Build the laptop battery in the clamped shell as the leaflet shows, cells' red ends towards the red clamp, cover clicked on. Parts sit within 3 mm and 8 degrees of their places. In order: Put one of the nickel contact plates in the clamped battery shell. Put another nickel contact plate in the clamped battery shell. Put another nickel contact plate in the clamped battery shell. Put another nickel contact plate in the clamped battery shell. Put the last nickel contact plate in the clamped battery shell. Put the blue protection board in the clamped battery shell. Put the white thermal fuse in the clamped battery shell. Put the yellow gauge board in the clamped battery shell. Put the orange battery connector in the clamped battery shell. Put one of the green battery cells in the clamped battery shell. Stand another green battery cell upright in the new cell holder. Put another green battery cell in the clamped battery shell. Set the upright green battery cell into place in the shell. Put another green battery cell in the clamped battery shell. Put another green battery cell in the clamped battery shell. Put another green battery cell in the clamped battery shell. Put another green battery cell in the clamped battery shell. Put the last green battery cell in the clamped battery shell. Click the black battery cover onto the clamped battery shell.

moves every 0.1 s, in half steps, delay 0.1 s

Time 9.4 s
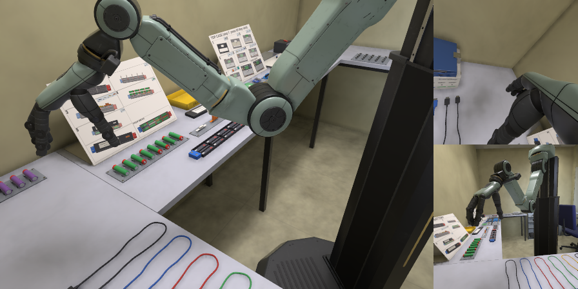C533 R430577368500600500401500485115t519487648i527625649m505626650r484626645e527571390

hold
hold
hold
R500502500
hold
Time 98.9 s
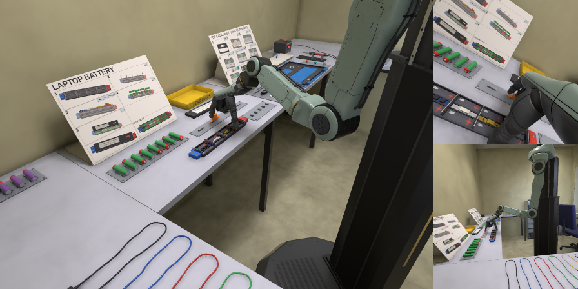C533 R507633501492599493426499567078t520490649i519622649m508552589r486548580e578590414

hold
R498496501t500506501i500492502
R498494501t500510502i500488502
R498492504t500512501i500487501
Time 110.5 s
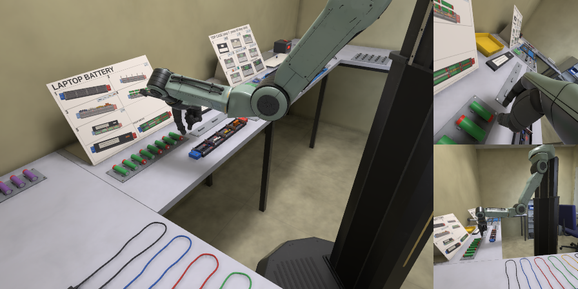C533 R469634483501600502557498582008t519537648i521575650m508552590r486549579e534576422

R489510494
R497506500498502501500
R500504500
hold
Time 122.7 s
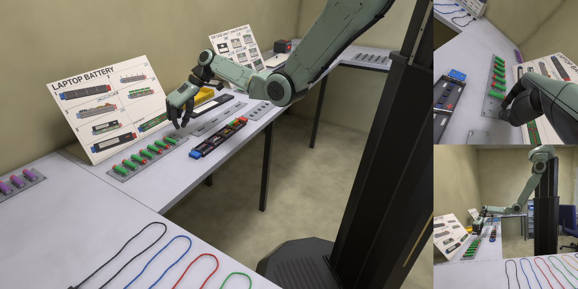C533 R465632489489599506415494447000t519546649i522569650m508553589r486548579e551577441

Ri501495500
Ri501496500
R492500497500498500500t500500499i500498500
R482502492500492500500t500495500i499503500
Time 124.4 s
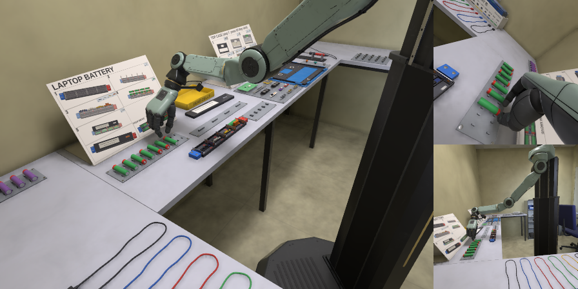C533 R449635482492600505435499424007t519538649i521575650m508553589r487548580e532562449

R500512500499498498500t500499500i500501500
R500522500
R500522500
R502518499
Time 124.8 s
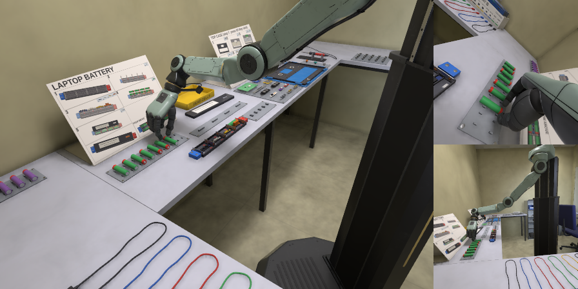C533 R449639482493600504436499423008t519537649i521576650m508553589r487548580e531560451

R502512499
R500508500t500499500
R501506502t500498500
Rt500497500
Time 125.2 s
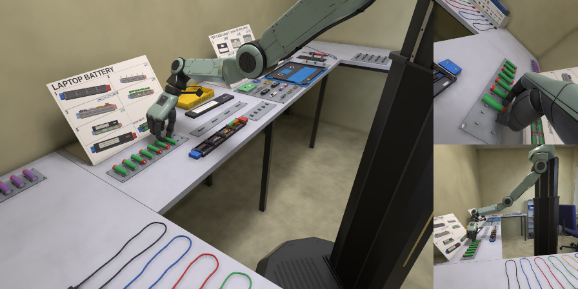C533 R449641482493600504436499423006t520538648i521575650m508553589r487548580e530559451

hold
Rt499496501
Rt500498501
Rt500504499i500495499m500500498r500500498
R502502499m500500496r500500497
R502486499r500500496
R504470502500502500500m500500496
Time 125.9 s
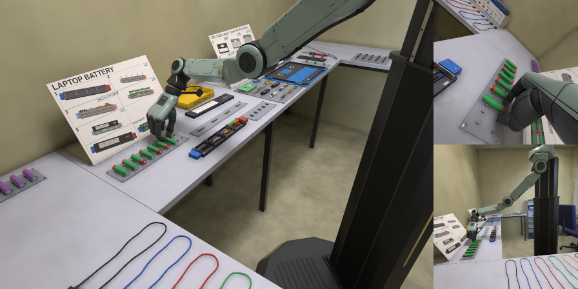C533 R449641482493600505436499423005t520540648i521574650m508553587r487548578e530560451

R517464507500508503500t501505499i501496499r500501497
R533466511498516504500t501506499i501495499m500500497
R548476516498524504500i501494498m500500497r500501497
R561486521498530504500t500507498i501493498m500500497r500501497
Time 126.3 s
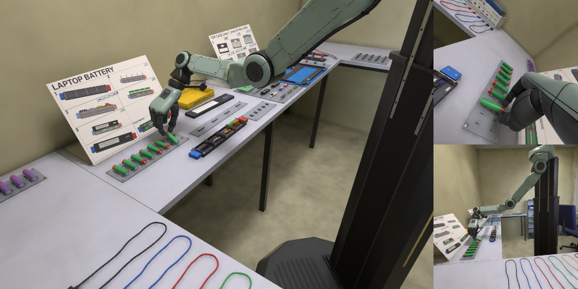C533 R453634484491600505431497427003t520541648i521573649m508553583r486549574e537567448

R569494525498534504500t500505499i501495499m500500497r500501497
R576498527500540506500t499496502i499505502m500499509r500499508
R564500522500536506500t499496503i499504503
R529500509500518503500t499499502i499502502r500499507
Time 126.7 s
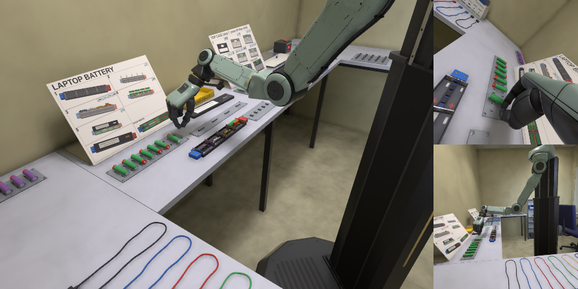C533 R468631489489599507415494448000t520547647i522567648m508552582r487549573e553578440

Rt500503501i500497501
R498504501t500505500i501494500
R500502500t500505500i501494500
Rt500503499i500496499
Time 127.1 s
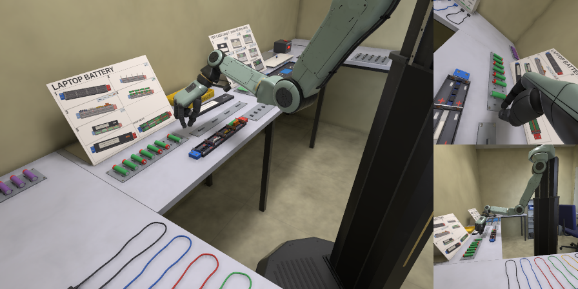C533 R471632491488599508411493455000t520546649i522567651m508552590r487548580e556581437

Rt501507498i501493498m500500498r500500498
R492502494499494498500t500503498i500497498r500500499
R478504487497486497500t500496500i500504500m499500500
R466504482496472493500t500489500i499511500r500500501
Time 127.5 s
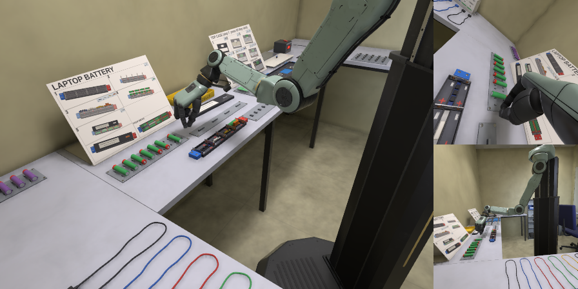C533 R471631490488599507412493453000t520549648i522564650m508552588r487548579e556580438

R458502476495460488500t500489500
R456502474494458487500i499507500
R459502474495464488500t500497500
R470504481496476493500
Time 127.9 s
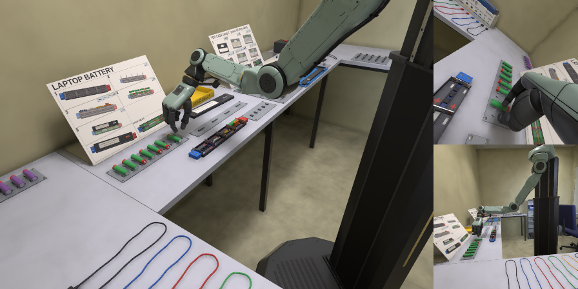C533 R462633485495600501427497432006t519538648i521574650m507552589r487548580e543571446

R482506489497486497500
R492508494499494498500
R499506498
hold
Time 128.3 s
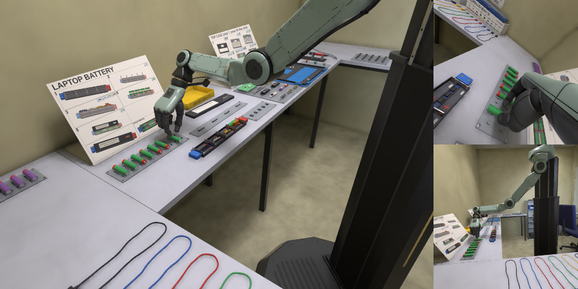C533 R458634481499600499436499423007t519537648i521575650m507552590r487548580e535564450

R500502500
hold
hold
hold
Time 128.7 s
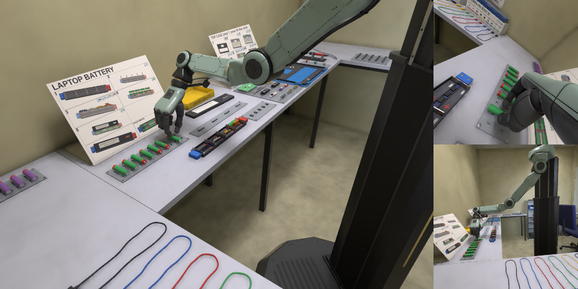C533 R458635481499600499436499423007t519537648i521575650m507552590r487548580e535564450

R500510500t500499500i500501500
R500522500500498500500
R499522498
R499518498
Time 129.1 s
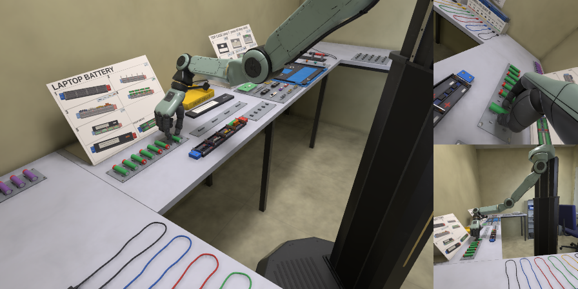C533 R458638481499600499437499422008t519536648i521575650m507552590r487548580e534563451

R500512500
R500506500
R500502500
R500502500
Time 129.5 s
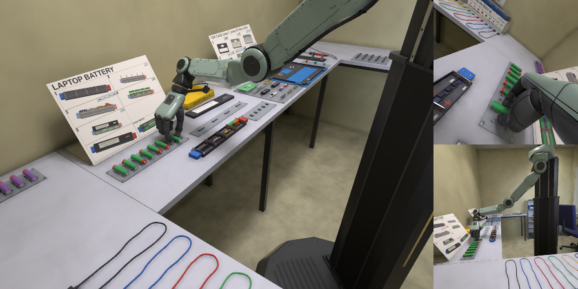C533 R458640481499600499437499422008t519536648i521575650m507552590r487548580e533562451

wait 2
Rt500501500i500499500
Rt500504500i500496500
Ri500496500
Rt500504500i500495500
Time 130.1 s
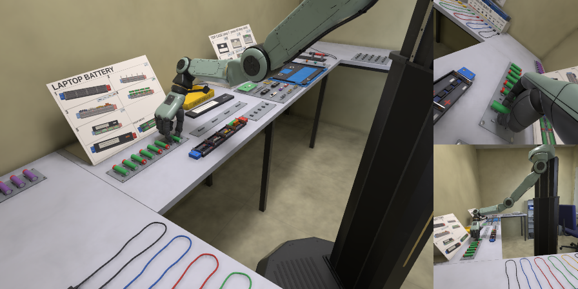C533 R458640481499600499437499422007t520537648i521574650m507552589r487548580e533562451

Rt500502499i500497499
Rt501507498i501492497m501500497r500500497
Rt501513496i502487495m501500496r500500496
hold
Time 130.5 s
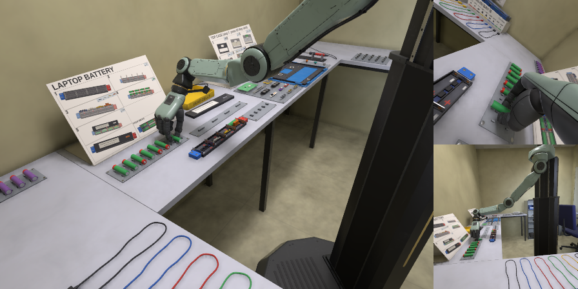C533 R458640481499600499437499422004t520539648i521572650m508552588r487549578e533562451

R500496500t501514496i502488496m500500496r500500497
R500484500m500500496r500500497
R503474500500502500500m500500496r500500497
R510468502503510500500m500500496r500501497
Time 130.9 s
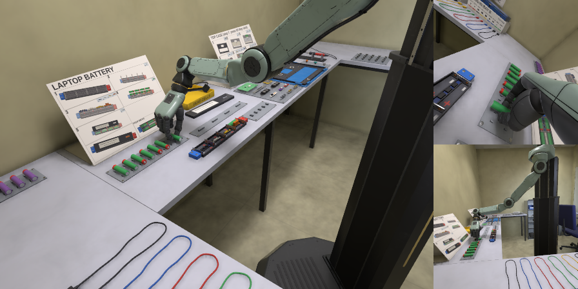C533 R458638481499600499437499422003t519539648i521571650m508552583r487549574e534562451

R519468507503520500500m500500496r500501497
R535476510502530499500
R547486515503538497500m500501497r500501497
R554492517503546497500
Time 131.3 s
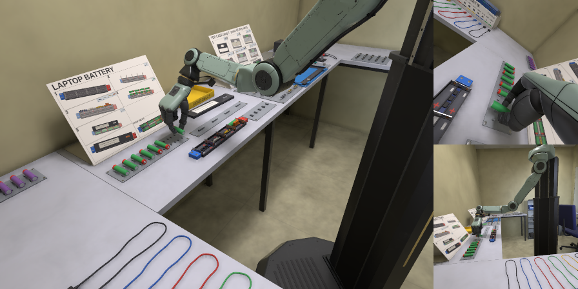C533 R464632483500600501424500435004t519539648i521571650m508553578r487550570e542571446

R558494518503556497500
R561498519505560496500t502513496m500501499r500502499
R564500519506564495500
R562502520505568493500
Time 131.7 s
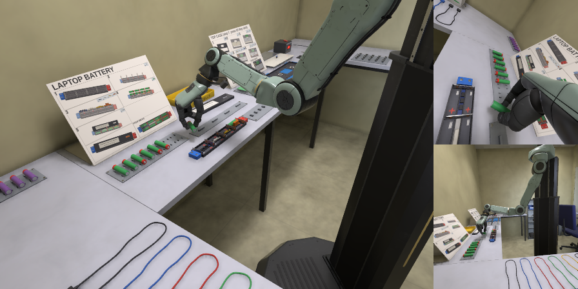C533 R477631488503600504404504474004t519539648i521571650m508554576r486552568e556581435

R562502520503568495500
R564502522503566495500
R565502523503566492500
R566502525503562492500
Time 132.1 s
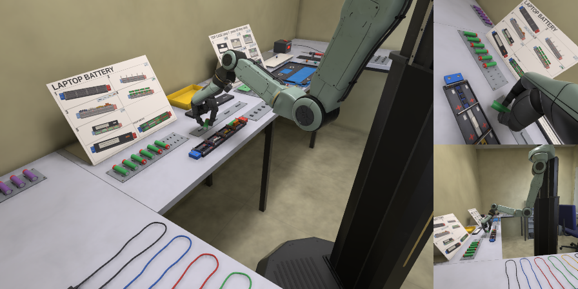C533 R491631493509600503404508525004t519540648i521571650m509554576r487552568e568588423

R564506522502554493500
R554512519500544494500
R536518514500528494500
R519518507500516497500
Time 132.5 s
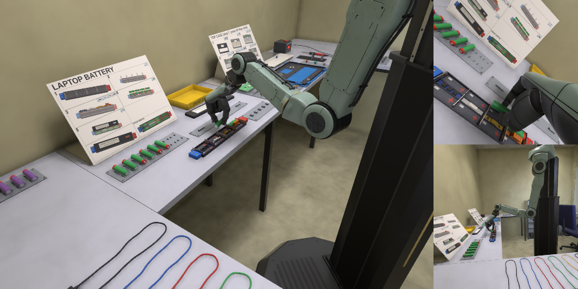C533 R504633497513599499420511559004t519540648i521571650m509554576r486552568e574590416

R508514503
R501506502
R500502500
hold
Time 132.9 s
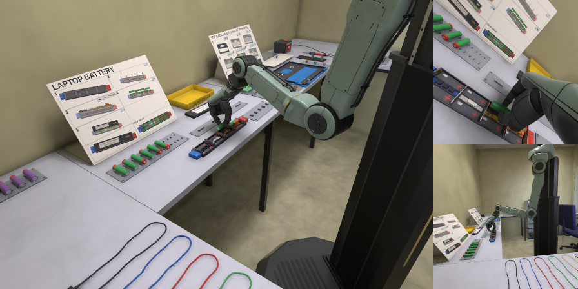C533 R506635498514599498423512563004t519540648i521571650m509554576r487552568e575590415

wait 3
R500506500502502499500
R500512500500504500500
R500512500
R501512502
